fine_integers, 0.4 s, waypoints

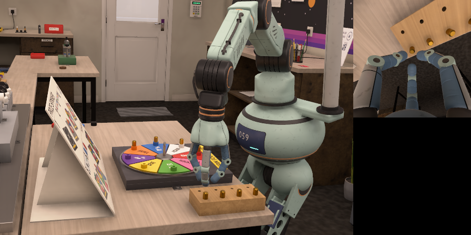R 542 342 92, 0 0 -100, -24 97 0, 21, tips 0 -19 147, 16 9 147, -16 9 146. Base. Camera 1178 1100 500, -56 -79 -26, -82 57 5
54218,34180,9156,-3844,31175,-38,2100,0,-1864,14651,1604,909,14669,-1606,902,14629,0,0,0

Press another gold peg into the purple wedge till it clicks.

54218,34180,6156,-3839,31188,49,1430,0,-1364,14651,1104,709,14669,-1206,702,14629,-17,8,2
